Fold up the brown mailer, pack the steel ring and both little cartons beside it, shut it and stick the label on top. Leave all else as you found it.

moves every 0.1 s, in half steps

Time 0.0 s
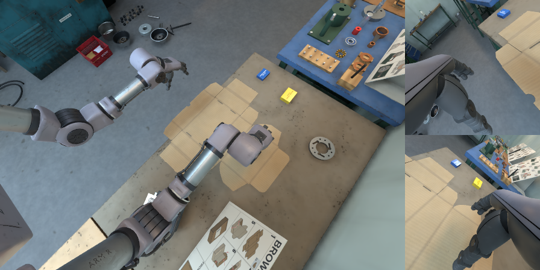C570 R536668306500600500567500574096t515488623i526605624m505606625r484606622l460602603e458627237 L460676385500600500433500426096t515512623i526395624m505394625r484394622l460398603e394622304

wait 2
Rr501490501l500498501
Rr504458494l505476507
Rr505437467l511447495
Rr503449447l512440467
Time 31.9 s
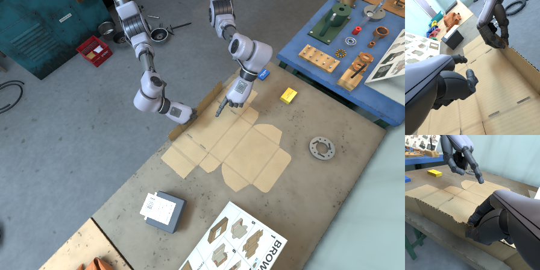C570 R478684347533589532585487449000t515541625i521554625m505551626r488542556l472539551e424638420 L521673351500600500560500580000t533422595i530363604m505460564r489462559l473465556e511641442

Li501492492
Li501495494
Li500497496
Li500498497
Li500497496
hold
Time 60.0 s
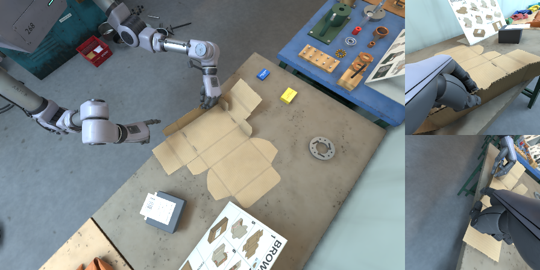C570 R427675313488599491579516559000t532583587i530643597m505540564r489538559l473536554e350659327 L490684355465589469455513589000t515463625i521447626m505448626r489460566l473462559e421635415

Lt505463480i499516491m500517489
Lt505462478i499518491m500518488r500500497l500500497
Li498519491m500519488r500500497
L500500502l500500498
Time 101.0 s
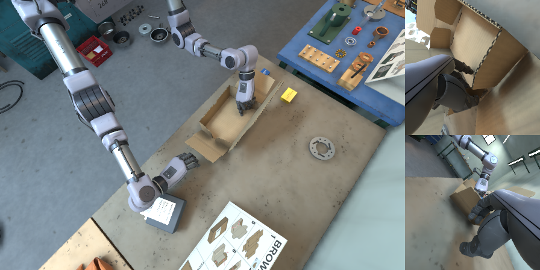C570 R475683286547586519545458579049t515515625i523579625m505579625r486579622l465579609e411618321 L544691360554583487553479582025t514460624i526392624m505448621r488458556l472460551e470656431

R538492543511498509500e510536527
R522484527506500503500
R513482524 Li499510503
R516478526504500499500 Li499511504m500510493
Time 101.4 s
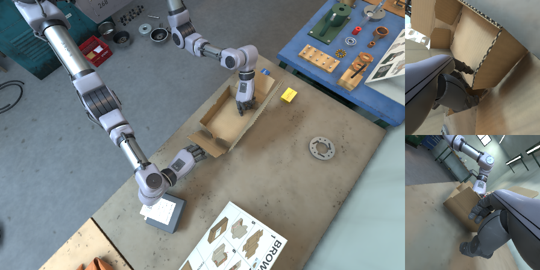C570 R481680295543587525546455577049t515515625i523579625m505579625r486579622l465579609e411627326 L544692360554583486553479582024t513460623i526393624m505448620r488458556l472460551e470656431

R523468535 Li499509503
R528460545504498497500 Lt502487495
R535462554506498497500 Li499509503
R540468555506500497500 Li499510503
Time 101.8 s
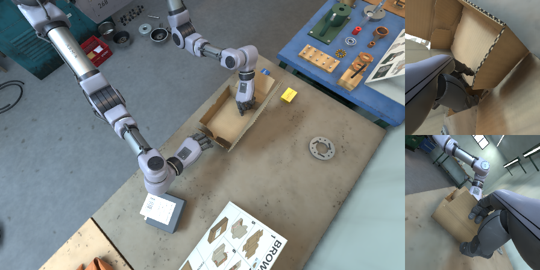C570 R488672304544585528545452576048t515515625i523579625m505578625r486579622l465579609e410635333 L544692360554583486553479582021t513459623i526398626m505447620r488458556l472460551e470656431

R544474559504500497500
R544484561
R544496561500500500500
R544506561498500502500m500500501
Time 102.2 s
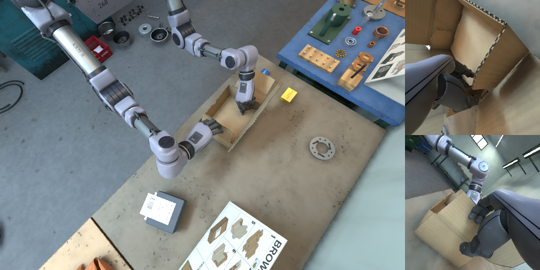C570 R498669317544585528545452575048t515515625i523579625m505578625r486579622l465579609e414640342 L544692360554583486553479582020t513459623i525401627m505447620r488458556l472460551e470656431

R535516550495502507500
R525522539492502513500
R518528528490504519500
R513530522487504524500
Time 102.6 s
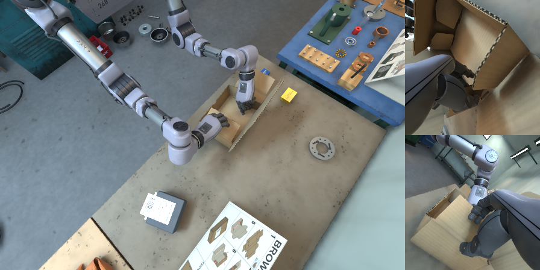C570 R503673324535591522551462577048t515515625i523578625m505578626r486579622l465579609e420642350 L544692360554583486553479582019t514459623i525402627m505447620r488458556l472460551e470656431

R511534519486504528500
R508536515486504530500
R506538511486502530500i500502501
R503544510484502528500
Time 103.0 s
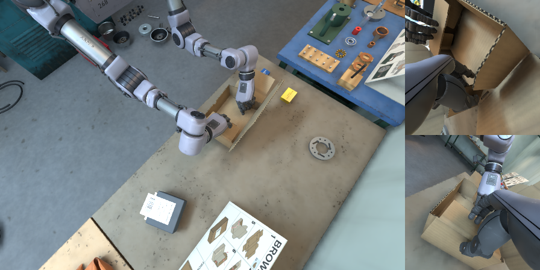C570 R504680326515598512559481579048t515515625i523579626m505577625r486579622l465579609e428639355 L544692360554583486553479582019t514459623i525402627m505447620r488458556l472460551e470656431

R501548508483500526500i500501500m500501500
R499546504485500524500i500499499
R498528500
R496514501497500506500i500499500
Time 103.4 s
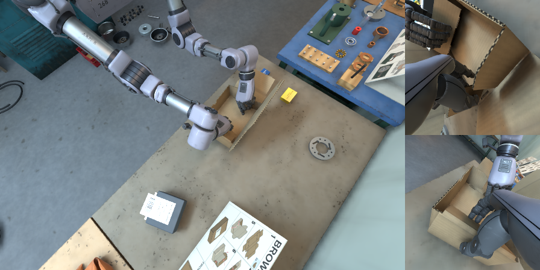C570 R505687326503600504560495580050t515515625i523579625m505581625r486579622l465579609e433635357 L544692360554583486553479582019t514459623i525402627m505447620r488458556l472460551e470656431

hold
Rm500497500
R494510501t500502500i500500501m500500501r500498500l501497500
R494518501495500505500t500505500i500501500m500500501r500495500l501494500
R494526499493500507500t500505500i500500499m500500501r500495500l501494500
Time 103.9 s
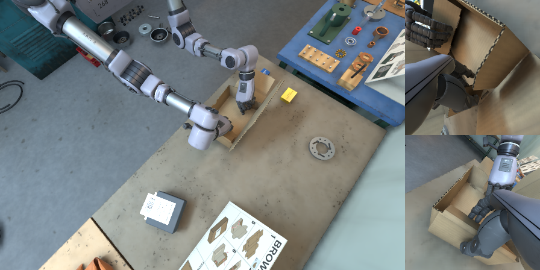C570 R505687326502600503560496580049t515516625i523580626m505582626r487577622l466576609e434634358 L544692360554583486553479582019t514459623i525402627m505447620r488458556l472460551e470656431

R492532497491500507500t500501500i500499500m500499500r500499500l500499500
R487534496491500507500t500507499i500495500m500497499
R485534494
R483532492497498506500r500499500
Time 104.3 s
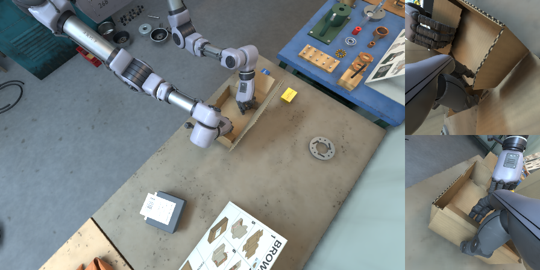C570 R505689326501600499559500580049t515518624i524581625m505582625r486579622l466574609e434634358 L544692360554583486553479582019t514459623i525402627m505447620r488458556l472460551e470656431

R481530490501498504500
R478530489503498504500t500506499
R476528487504498501500r500499500
R476528485506496499500
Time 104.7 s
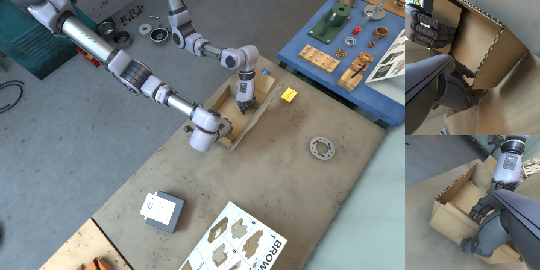C570 R505689325503600503557496582049t516520624i524584625m505584625r486581622l466574609e434633355 L544691360554583486553479582019t513459623i525402627m505447620r488458556l472460551e470656431

R474526485508496499500
R474524485508496499500r500499500
R474522485506496499500r500499500
R472520486504496499500
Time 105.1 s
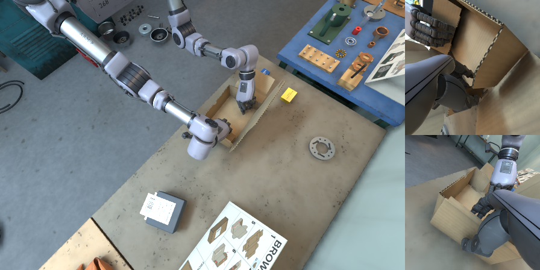C570 R504690324509599512554485583049t515523624i524587625m505587625r486583622l466575609e433630350 L545691360554583487553479582019t513459623i525403627m505447620r488458556l472460551e469656431

R474518487r500499500
hold
hold
hold
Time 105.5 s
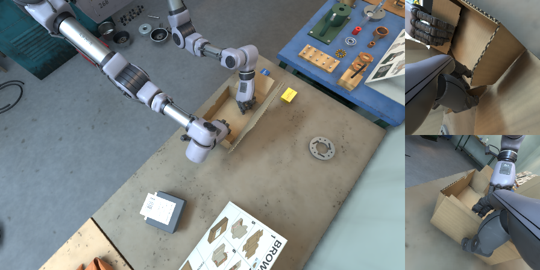C570 R503690323510599514553483583049t515523624i524587625m505587625r486583622l466575609e432629348 L544691360554583487553479582020t513460623i525403627m505447620r488458556l472460551e469656431

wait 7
R481516492499500504500
R481516492500500502500
R481516492500498502500
R481514492500498502500
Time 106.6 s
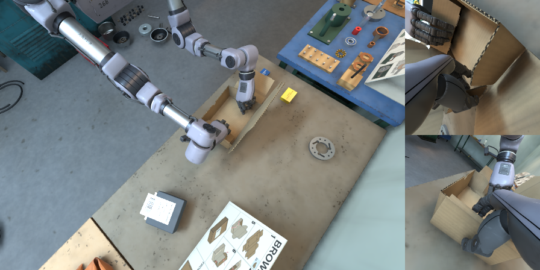C570 R503690323510598516553481583049t515523623i524587625m505587625r486583622l466575609e432629347 L544691360554583487553479582020t513460623i525403627m505447620r488458556l472460551e469656431

hold
hold
hold
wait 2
R483514494500500502500
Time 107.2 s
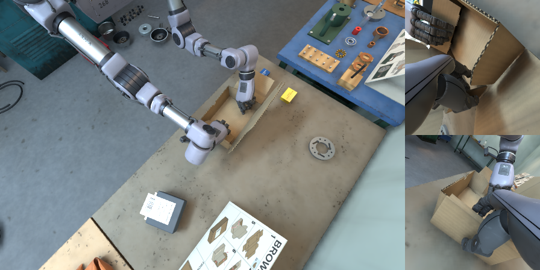C570 R503690323511598516552481583049t515523623i524587625m505586625r486583622l466575609e432628347 L544691360554583487553479582020t513460623i525403627m505447620r488458556l472460551e469656431

hold
R481512494502500502500
R483512494502498500500
hold
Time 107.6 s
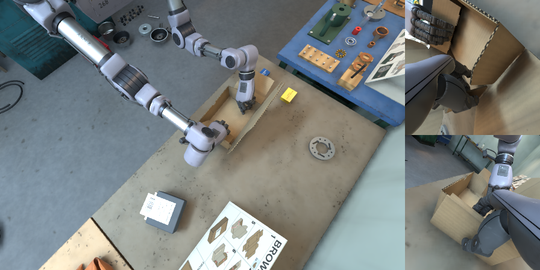C570 R503691323512597519552477582048t515523623i524587625m505586626r486583622l466575609e432628346 L544691360554583486553479582020t513460623i525403627m505447620r488458556l472460551e469656431

hold
hold
R483510494
hold
hold
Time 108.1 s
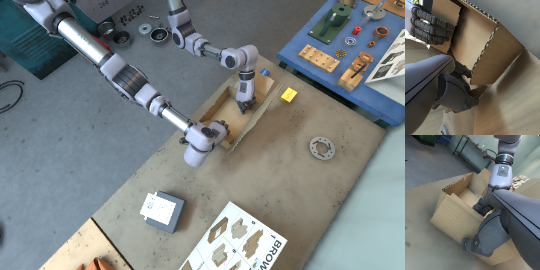C570 R503691323513597519552477582048t515523623i524587625m505586626r486583622l466575609e432628346 L544691360554583486553479582020t513460623i525403627m505447620r488458556l472460551e470656431

R485510496
hold
R485510496500500502500
R485510494502500502500
R485508494502500500500
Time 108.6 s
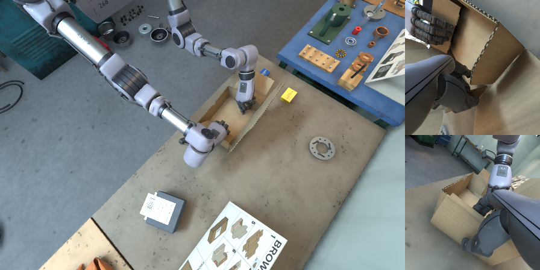C570 R503691323513597520552476582048t515523624i524586625m505586626r486583622l466575609e432627345 L544691360554583486553479582020t513460623i525404627m505447620r488458556l472460551e470656431

R485508494502498500500
hold
Ri499490500
hold
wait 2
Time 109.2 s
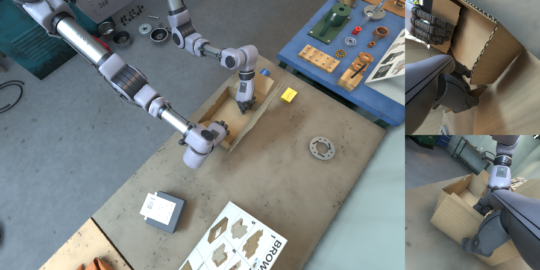C570 R503691323514597521552475582048t515523624i524586625m505585626r486583622l466575609e432626344 L544691360554583486553479582020t513460623i525404627m505447620r488458556l472460551e470656431

R485506494
R483506492
R483506490
R482506488 Li501491497
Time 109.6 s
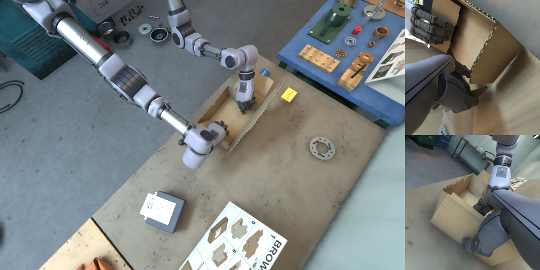C570 R502691323513597521552475582048t515523623i524586626m505586626r486583622l466575609e432626344 L544691360554583486553479582020t513460623i525404627m505446620r488458556l472460551e469656431

Li501493498
Li501493498m500510494
Li501493497m500510493
Rt501501500
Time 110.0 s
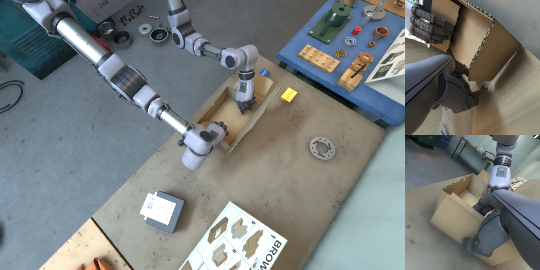C570 R502691322513597521552475582048t515523624i524586626m505585626r486583622l466575609e432626344 L544691360554583486553479582023t512460623i525399626m505445619r488458556l472460551e470656431

Lt503487495i501493497
hold
hold
Rt497484500i500501500m500516500r499514500l500501501
Rt497480502i500501500m500517500r498517499l497512499
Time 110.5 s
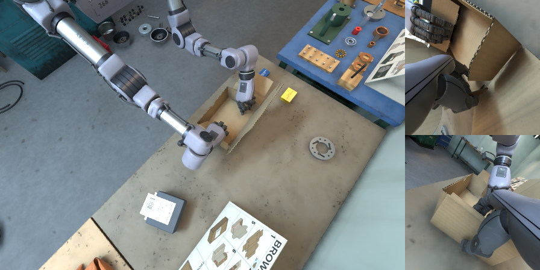C570 R501691321513597521552475582060t515516624i524589625m505592626r485590622l466576610e432626344 L544692360554583486553479582023t513460623i525399626m505445619r488458556l472460551e470656431

Rt497481502i500499500m500517499r498517498l497514498
Rt498486500m500517497r498517496l497514497
Rt499489499m500517496r498516495l497514496
Rt499493499m500517495r498516494l497513495
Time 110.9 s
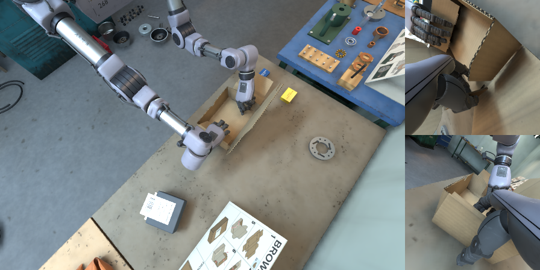C570 R501691321513597521552475582093t512495625i525591625m505615623r483612617l462595606e431626343 L544692360554583486553479582022t513460623i525399626m505445619r488458556l472460551e470656431

Rt500497500m500517494r498516493l497513494
Rm500514494r499513494l497512493
Rt500501500m500511495r499510495l497511492
Rm500508497r499507496l498509493
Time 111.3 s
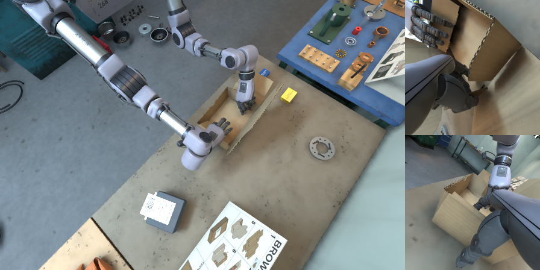C570 R501691321513597521552475582096t512495625i525591625m505631616r482627611l459609598e431626343 L544692360554583486553479582023t513460623i525399626m505445619r488458556l472460551e470656431

Rr499506497l498509492
Rm500505498r500505498l498507494
Rt500504500m500505498r500504498
Rt501509500m500505497r500504497
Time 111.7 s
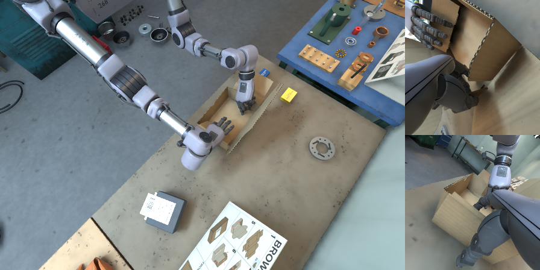C570 R501691321513597521552475582096t512497625i525591625m505640613r481635607l456619590e432626343 L544692360554583486553479582023t513460623i525399626m505445619r488458556l472460551e470656431

Rt501511501m500505497r500504497
Rt501507501m500505497
Rl500500499
hold
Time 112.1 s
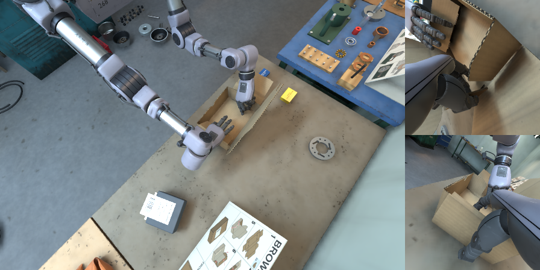C570 R501691321513597521552475582096t513506626i525591625m505645610r481638604l457618590e432626343 L544692360554583486553479582023t513460623i525399626m505445619r488458556l472460551e470656431

Rt500499500l500501499
Rl499503497
hold
Rt500499500l500501499
hold
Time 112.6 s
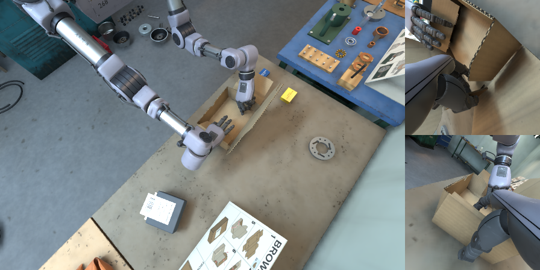C570 R501691321513597521552475582096t513505626i525591625m505645610r481638604l456620588e432626343 L544692360554583486553479582023t513460623i525399626m505445619r488458556l472460551e470656431

hold
R494498501500500502500
R494492503
R496488503500500502500
R498486502500502502500
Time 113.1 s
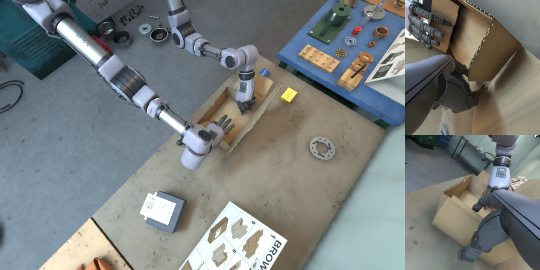C570 R500689322512597521552476582096t513504626i524589625m505645610r481638604l456620588e431628344 L544692360554583486553479582022t513460623i525399626m505445619r488458556l472460551e470656431

R498484502502502502500
R497486504503504504500
R495488505503504504500
R495488507503504504500
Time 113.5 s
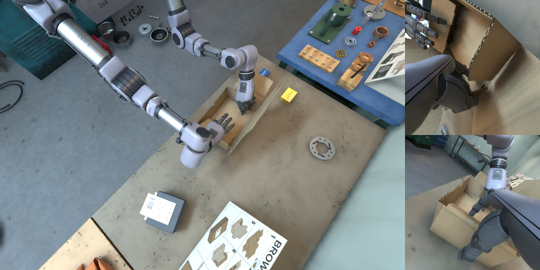C570 R500686322511597522555476580096t513504626i524588625m505645610r481638604l456620588e430631346 L544692360554583486553479582022t513460623i525399626m505445619r488458556l472460551e470656431

R495488505504504503500
R493488507505506505500
R487488510505510505500 L497514504502498500500
R484490514507514507500
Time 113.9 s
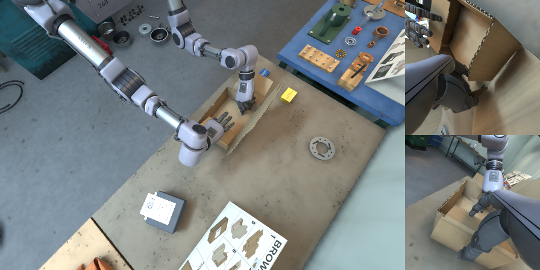C570 R499683324509597525560475576096t513504626i524587626m505645610r481638604l456620588e427635348 L544692360554583486553479582023t513460623i525399626m505445619r488458556l472460551e470656431

R480492515509516507500
R478494517509516507500 L497516504500500502500
R476496517509518507500
R478500517507518505500 L497516506502498502500
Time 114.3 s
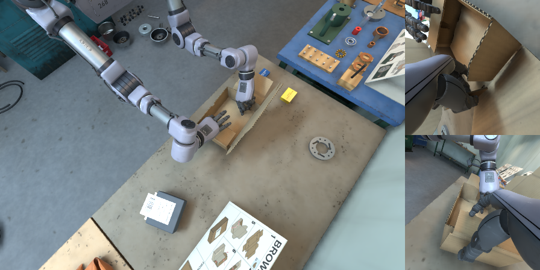C570 R494681327507595530571474566096t513504626i524586626m505645610r481638604l456620588e421643353 L544692360554583485553480582023t512460623i526398626m505445618r488458556l472460551e470656432

R478502517507518505500 L495516507502498502500
R478502517507516505500 L495516507500500502500
R485502512504510503500
hold
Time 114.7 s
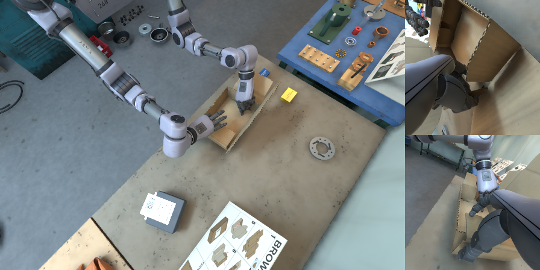C570 R491681330507594532578474557096t513504626i524586626m505645610r481638604l456620588e416649357 L544692360553583484553482583023t512460623i526398626m505445618r488458556l472460551e470657433

hold
Rt499491498
Rt500496499
Rt500499500
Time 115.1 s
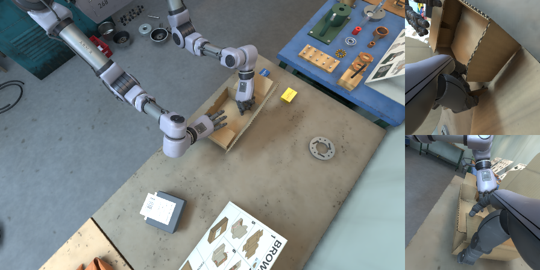C570 R491681330508594533578474557096t512500625i524586626m505645610r481638604l456620588e416648357 L544692360553583484553482583023t512460623i526398626m505445618r488458556l472460551e470657433

Rt500502501
Rt500502500
Rt500502500
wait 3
Rt499495499m500494504r501495504l501496504
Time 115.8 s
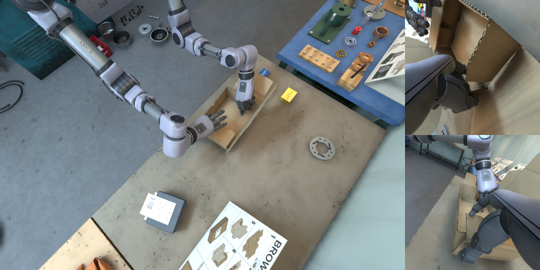C570 R491681330507594533578474557096t513502625i524586626m505645610r481638604l456620588e416648357 L544692360553583484553482583023t512460623i526398626m505445618r488458556l472460551e470657433

Rt500501500i500497500
Rt500501500i500495499
Ri499493500
Ri499493499
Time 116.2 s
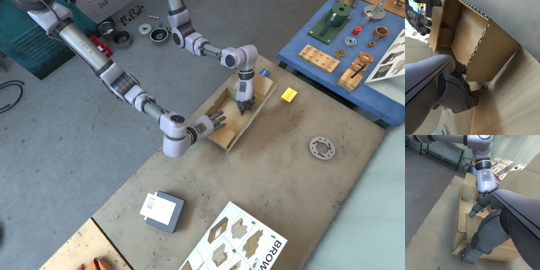C570 R491681330508594533578474557094t512502625i524584625m505640614r481633608l457616592e416648357 L544692360553583484553482583023t512460623i526398625m505445618r488458556l472460551e470657433

Ri499494500
Ri500496500
Ri500498501
Ri500501501
Ri500502501
Ri500504500
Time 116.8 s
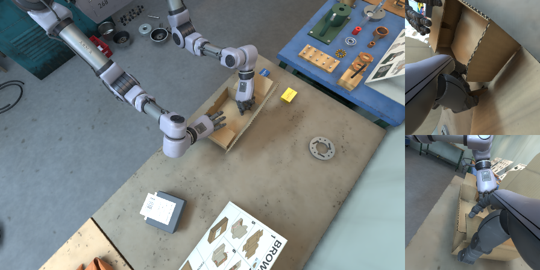C570 R491681330508594533578474557093t512503625i524583626m505640614r481633608l457616592e416648357 L544692360553583484553482583023t512460623i526398626m505445618r488458556l472460551e470657433

Ri500504499
Ri500504499
hold
R499500504i500499499
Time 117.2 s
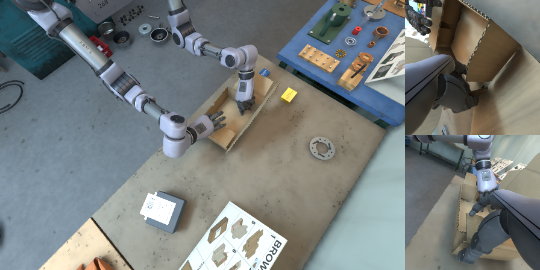C570 R491681330507594533578474557096t512503625i524587625m505640614r481633608l457616592e416648357 L544692360553583484553482583023t512460623i526398626m505445618r488458556l472460551e470657433

Ri500496499
Ri499493500
Ri499492501
Ri499492501
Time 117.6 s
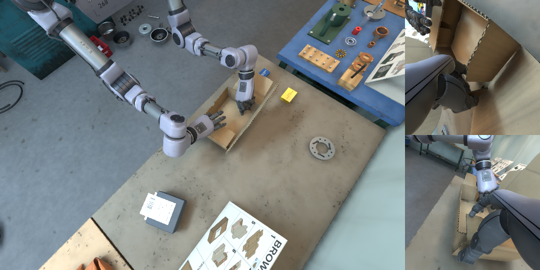C570 R491681330508594533578474557094t512503625i524583625m505640614r481633608l457616592e416649357 L544692360553583484553482583023t512460623i526398625m505445618r488458556l472460551e470657433

Ri499494501
Rt500495499i500496501
Rt501504501i500498501
Rt503519502i500500501
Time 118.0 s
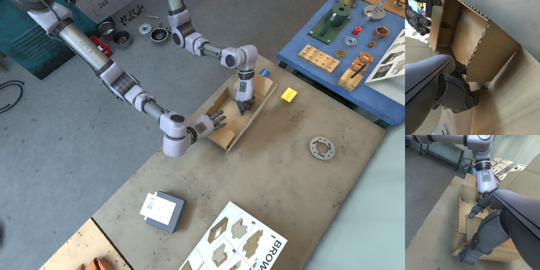C570 R491681330508594533578474557095t513501625i524582626m505640614r481633608l457616592e416649357 L544692360553583484553482583023t512460623i526398625m505445618r488458556l472460551e470657433

Ri500502499
Rt502515501i500505498
Rt501510500i501507497
Rt500504500i501507497
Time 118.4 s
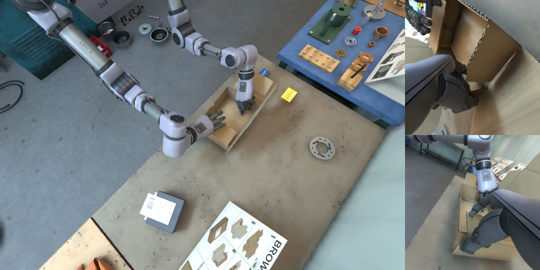C570 R490681330507594533578474557080t515519627i524587625m505640614r481633608l457616592e416649357 L544692360553583484553482583023t513460623i526398626m505445618r488458556l472460551e470657433

Ri500502498
R500500502t500502500i500497501
Rt500503500i499495502
Rt501504500i499493502
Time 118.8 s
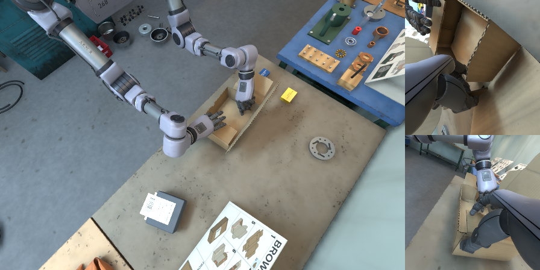C570 R491681330507594533578474557080t515519627i524589624m505640614r481633608l457616592e416649357 L544692360553583484553482583023t512460623i526398626m505445618r488458556l472460551e470657433

Ri499493502
Ri499493502
Rt500504500i499493502
hold
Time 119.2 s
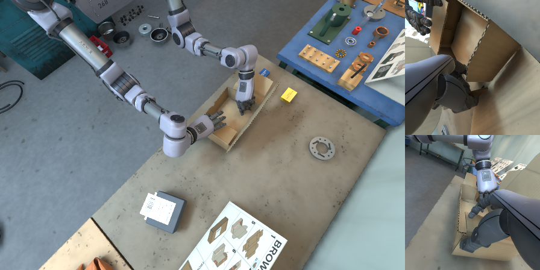C570 R491681330507594533578474557076t516520627i524582627m505640614r481633608l457616592e416648357 L544692360553583484553482583023t512460623i526398626m505445618r488458556l472460551e470657433

Ri500498499
hold
Rt498489499i501507498m500509493r499509492l499504495
Rt498488498i501507498m500511491r499510490l499506494
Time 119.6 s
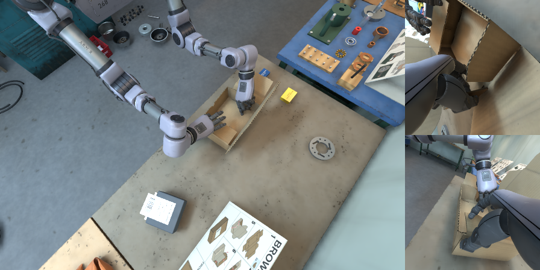C570 R491681330507594533578474557078t515519627i524581626m505642612r481635606l457617592e416648357 L544692360553583484553482583023t513460623i526398626m505445618r488458556l472460551e470657433

Rt498486498i501507497m500510491r499509491l499505494
Rt498487498i501506498m500506494
Rt499494499i500503500l500502497
Rt500499499i500498502l499504495
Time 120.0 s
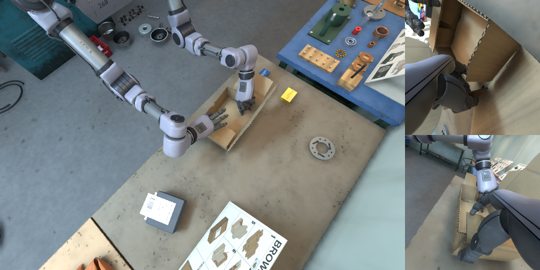C570 R491681330507594533578474557096t513503625i524589623m505652603r480644598l456620588e416648357 L544692360553583484553482583023t512460623i526398625m505445618r488458556l472460551e470657433

Rt500501500i499493503l499504495
Ri499493502
Ri499492502
Rt499495499i499491501l500499501
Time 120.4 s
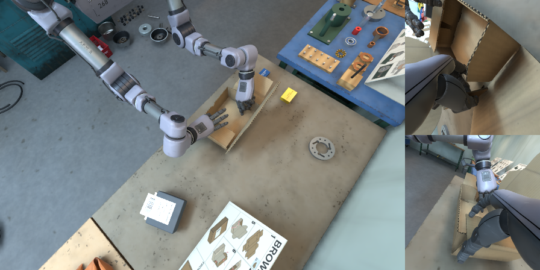C570 R491681330508594533578474557096t513501625i524584626m505653602r480644597l455624583e416648357 L544692360553583484553482583023t512460623i526398625m505445618r488458556l472460551e470657433

Rt499495500i499492500
Rt499495500i500497499l500499501
Ri501505498l500499501
R496504503500502500500i501507498
